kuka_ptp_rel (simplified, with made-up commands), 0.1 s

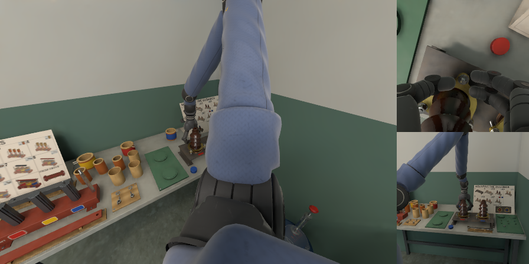R joints -11 134 -42 112 -25 23 -141, 431 -791 76, 0 1 -100, -27 -96 -1, 24, tips 0 -24 159, 15 22 160, -15 22 160. Torso joints 614. Base. Head -68 32. Camera 87 -92 642, 32 -78 -53, -93 -38 0

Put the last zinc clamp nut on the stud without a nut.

PTP_REL {A1 0.09, A2 0.12, A3 0.01, A4 -0.01, A5 -0.04, A6 0.16, A7 0.01}
GRIP(23.6)
